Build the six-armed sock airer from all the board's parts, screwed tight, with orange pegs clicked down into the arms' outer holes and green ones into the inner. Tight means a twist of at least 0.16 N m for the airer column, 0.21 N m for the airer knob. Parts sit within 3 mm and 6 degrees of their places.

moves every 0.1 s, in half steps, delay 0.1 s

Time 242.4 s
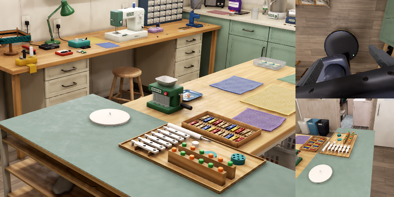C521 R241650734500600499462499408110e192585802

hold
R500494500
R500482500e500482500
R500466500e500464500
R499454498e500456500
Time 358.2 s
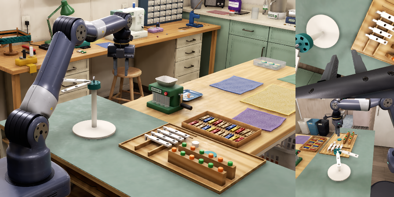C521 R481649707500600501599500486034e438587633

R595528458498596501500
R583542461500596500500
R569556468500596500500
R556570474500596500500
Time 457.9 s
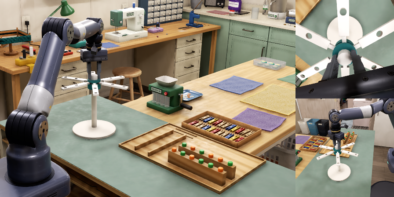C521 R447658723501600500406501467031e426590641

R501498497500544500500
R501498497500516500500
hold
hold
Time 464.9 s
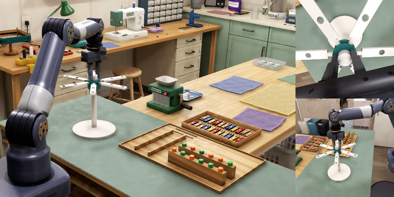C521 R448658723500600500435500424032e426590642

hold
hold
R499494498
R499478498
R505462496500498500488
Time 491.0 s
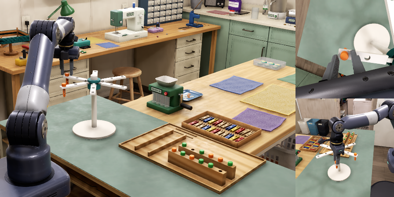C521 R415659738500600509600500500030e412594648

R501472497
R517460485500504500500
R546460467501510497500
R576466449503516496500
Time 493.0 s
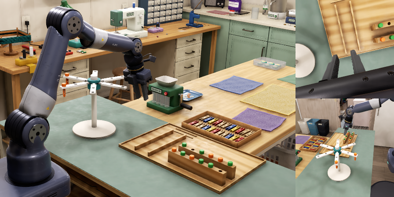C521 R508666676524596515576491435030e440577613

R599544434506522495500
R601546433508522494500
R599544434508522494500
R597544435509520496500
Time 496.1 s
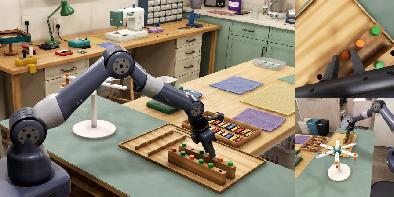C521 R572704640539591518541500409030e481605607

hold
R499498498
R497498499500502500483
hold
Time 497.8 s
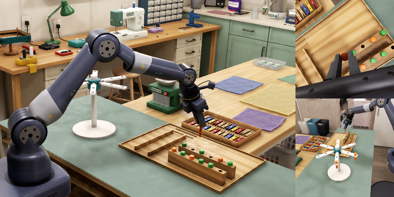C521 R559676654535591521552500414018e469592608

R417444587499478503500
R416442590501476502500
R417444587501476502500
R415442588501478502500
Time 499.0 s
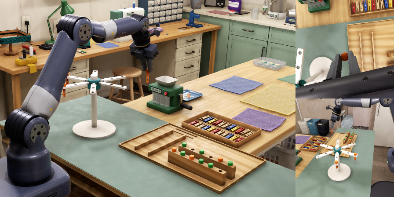C521 R502641717518592535588500453018e442585628

R410488595504476498500
R416498590504478500500
R423504580504482500490
R438506562504486498500
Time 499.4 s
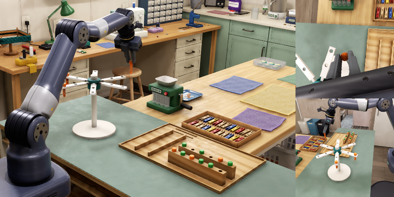C521 R486640735514591539594500466018e439590636

R458508542502490499500
R476512524502492499500
R486516513
hold
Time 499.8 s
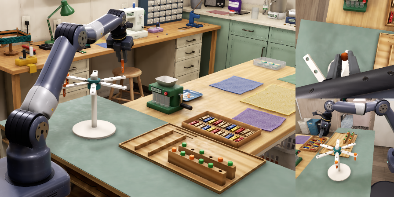C521 R477643744512591540596499473017e437594643

R498502496
hold
R501498497
hold
R501500493499500503500
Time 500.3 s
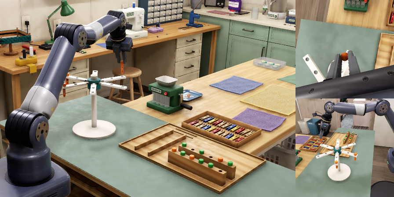C521 R477644745512591541596500473017e437595643

R501502488
R502504490499500503500
R501506493
R500512496
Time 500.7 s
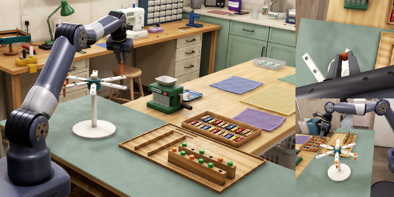C521 R477645743510591540596501474017e437594643

R500516496
R501522497
R501528497
R498532496
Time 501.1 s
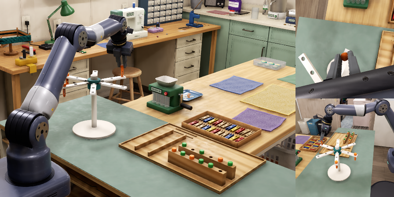C521 R477650743510591540596501474017e437594643

R498530496
R500528496
R500528496
R500526496
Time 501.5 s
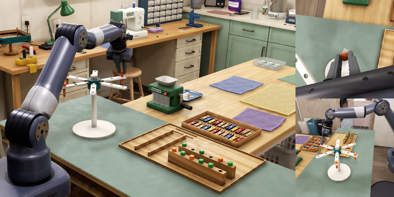C521 R477657743510591540596501474017e437595643

R499526498
R498526496
R498528496
R498528496
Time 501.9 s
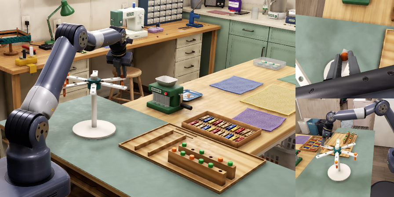C521 R478661744511590542596501473017e437595643

R497522495
R497502495
R497484495
R498482496
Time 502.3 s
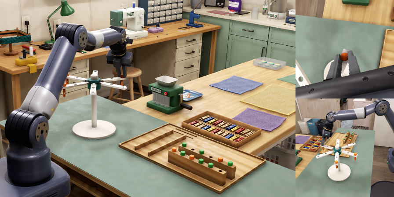C521 R478660743510591541596501473017e437595643

R498486496
hold
hold
R498494496501500502513
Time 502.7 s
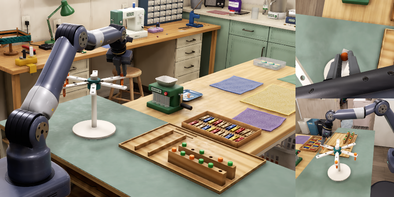C521 R477659743511591539596500474017e437595643

hold
hold
hold
R501496497
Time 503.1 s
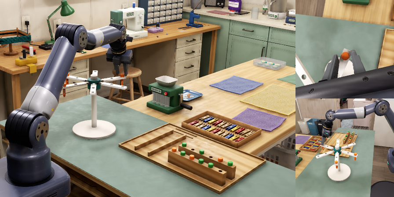C521 R477658743510591540596501474030e437595643

R501478497
R507464490
R526464466500506500500
R549474440500512500500
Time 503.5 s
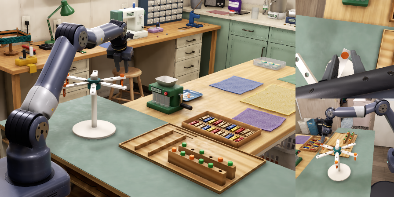C521 R478653742510591540596501473030e437594643

R569482417499518498500
R583490404499520498500
R589500397499522498500
R587508398497522499500
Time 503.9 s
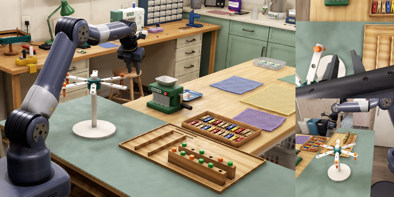C521 R494650724516591538592500460030e440587632

R585518398497522499500
R584526401499522498500
R584536401501524497500
R584542401501524497500
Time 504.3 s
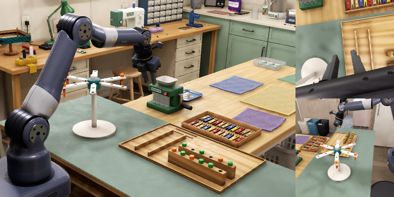C521 R513655703523591534584499446030e444583622

R582546402501522497500
R579548405501520497500
R578550406501522497500
R579550405501522497500
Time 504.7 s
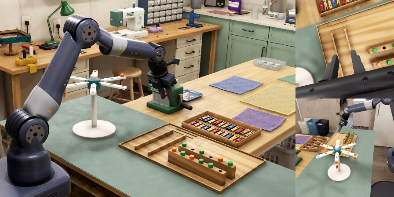C521 R530666682529591531574499433030e451583616

R581550405501522497500
R581550405503522496500
R581550405502522495500
R578548406502522495500
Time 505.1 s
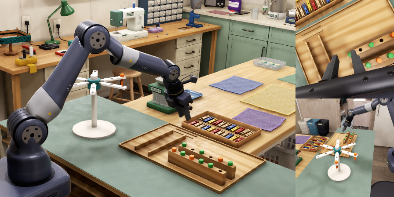C521 R548677661536590527562499421030e460586611

R579550405503522496500
R578548408505520496500
R569544417505518496500
R558538431503516496500
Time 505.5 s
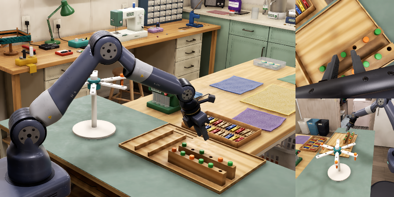C521 R565688641542588523549500413030e471593605

R546532448503512496500
R532526465501508497500
R523522483501506497500
R514520493
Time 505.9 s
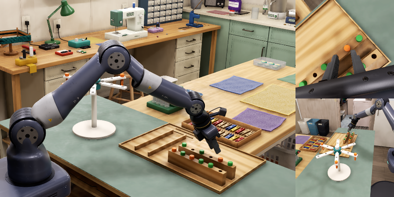C521 R575695631545587521542500409030e478600601

R506510499
R500502500
hold
hold
R503508501
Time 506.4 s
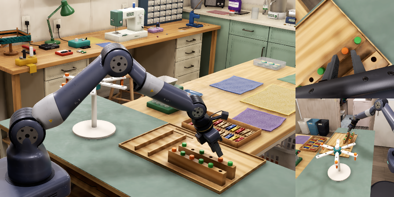C521 R576697631546587521541500409030e480602601

R509518505
R513524505
R513522505
R511520504
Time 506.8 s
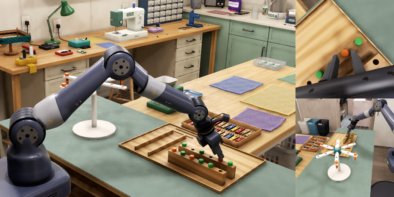C521 R579702632545587521541500409030e483606602

R506516504
R504508503
hold
hold
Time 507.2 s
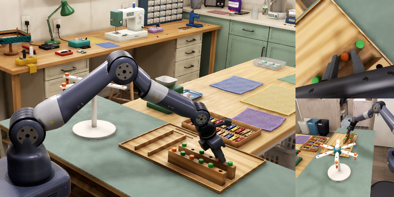C521 R581705633545587521541500409030e485609602

R497498499500500500483
hold
hold
hold
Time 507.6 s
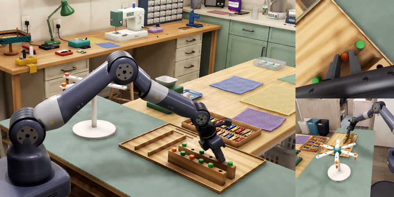C521 R580705633545587521541500409018e485609602

hold
hold
R499476498
R497452499
R496422500
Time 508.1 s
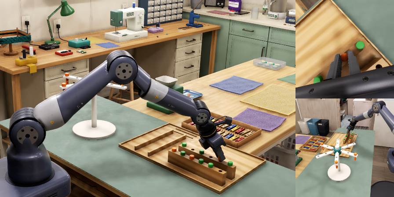C521 R580700633545587521541500409018e483607602

R490402507500498500500
R465404530498492501500
R438420556496484502500
R418434571495480504500
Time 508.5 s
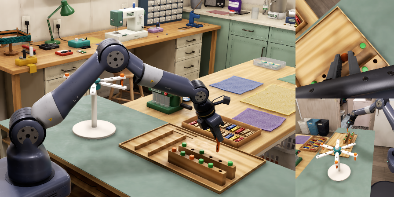C521 R575683637544587522545500411018e477599602

R411442579495478504500
R407444583497478504500
R406448582498478505500
R405446584498476505500
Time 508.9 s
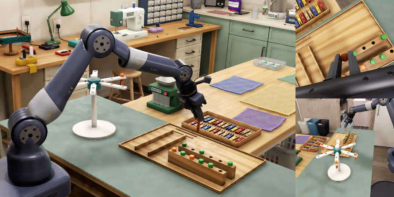C521 R554669657537589526560499420018e462586607

R407446583497476504500
R408446583499476503500
R407446583499476503500
R406446582499476503500
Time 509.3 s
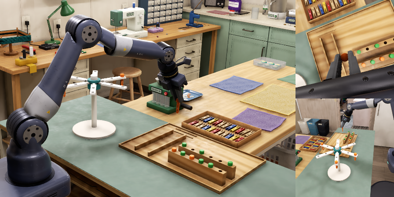C521 R534658675530590531573499432018e450581611

R408446581501478502500
R410450582502478504500
R407452583502476504500
R403458585501476502500
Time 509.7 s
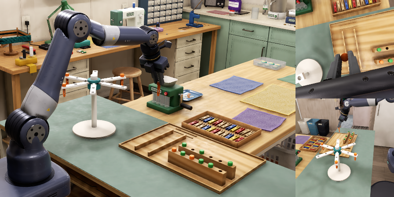C521 R514647694523591536584500445018e442578614

R403462585503476501500
R402470588503476501500
R400478589503476501500
R400486589503476501500
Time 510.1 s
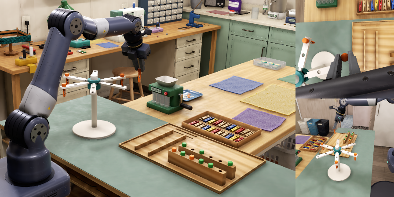C521 R496641711517590539591501459018e437578619

R402492588504476500500
R400498589504476500500
R402500588504478500500
R400502589506478499500
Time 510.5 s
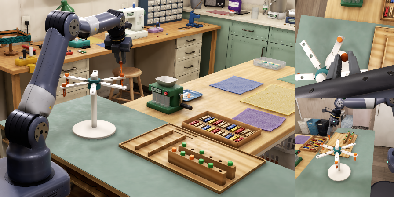C521 R474640731510589544597501476018e433581627

R401502586505478497500
R406502582505478497500
R416504575506480499490
R436504556504484500500
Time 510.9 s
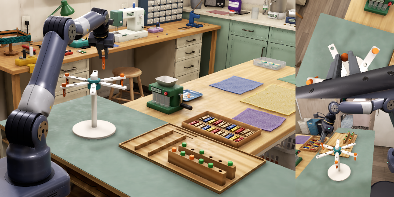C521 R453641750504588548600500492018e428588639

R452506540504490500500
R473510522504494500500
R485514509
R495508503500498500500
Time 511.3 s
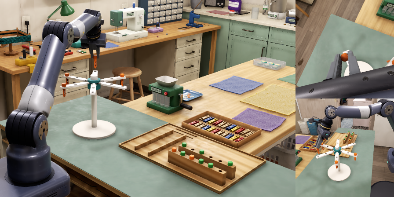C521 R444643758501586550600500499017e425594646

hold
hold
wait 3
R504498494
hold
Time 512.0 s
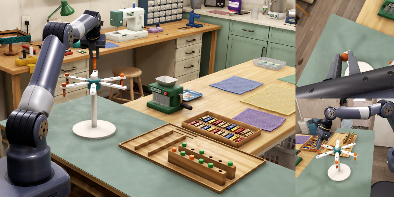C521 R444644759500587550600500499017e425594647

hold
hold
R502500499
R504504503498500501500
R504506503
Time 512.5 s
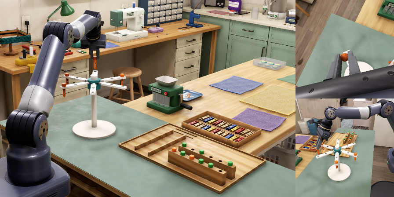C521 R444644758500587550600500499017e425594647

R502508499
R500510496501500502500
R500516496
R501522497
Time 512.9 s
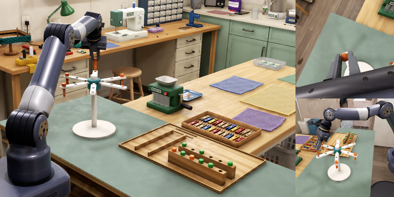C521 R444646759500587549600501499017e426596648

R501526497
R500530496
R500530496
R500530496
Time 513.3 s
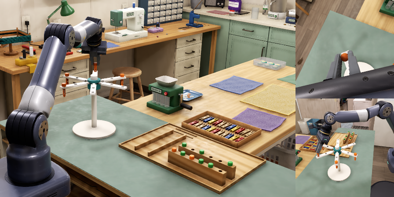C521 R445653759499587549600501499017e426596648

R500528496
R500526496
R500524496
R502526495
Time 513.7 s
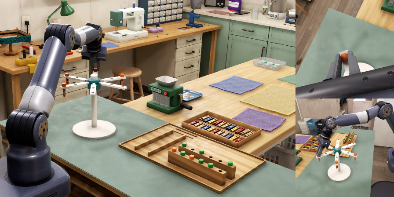C521 R444660760499587549600501500017e426597649

R501530493
R501530493
R501524493
R501504493
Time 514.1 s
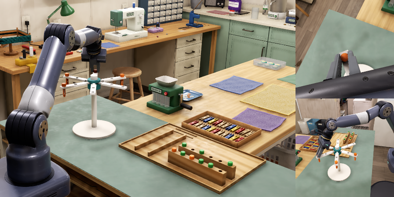C521 R444660760500586552600501500017e426596649

R501486493
R501484493
hold
hold
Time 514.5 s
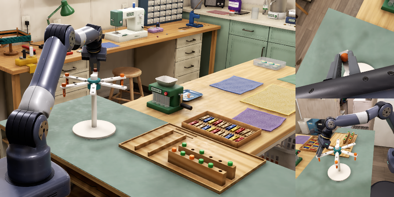C521 R445659759499587549600501500017e426597649

hold
R500494496500500500513
hold
hold
hold
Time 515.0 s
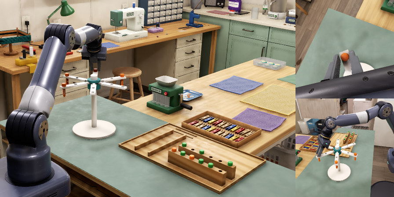C521 R445658759500587549600501500029e426596649

R500488496
R500470496
R513460481498504501500
R536470454494508505500
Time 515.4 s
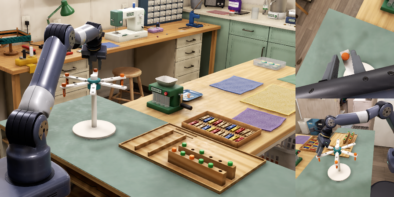C521 R445655759500587549600501499030e426595647

R561482427490512507500
R577490409488516508500
R582492397488520508500
R585494394488520508500
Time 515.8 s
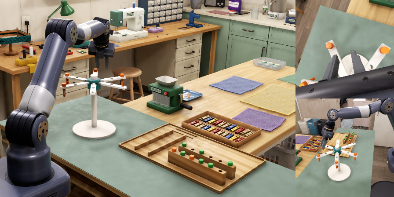C521 R456651746500590543599505490030e430590640

R584494397486520509500
R584496397486520509500
R584500397488520508500
R584504397487520506500
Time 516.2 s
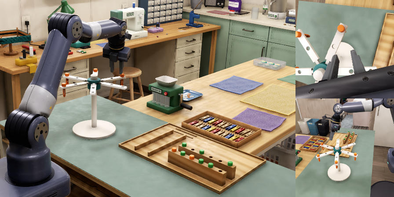C521 R475651723500594535596510475030e435583629

R583512399486520507500
R583522399486522507500
R584532397486522504500
R578542402486522504500
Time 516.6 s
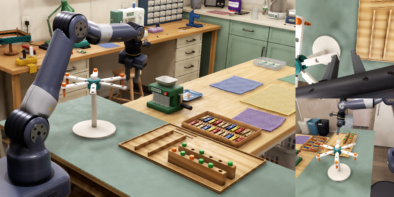C521 R493654701499597526590512459030e441581621

R575552405486522504500
R575562410486522502500
R571568412486522502500
R571572412486522502500
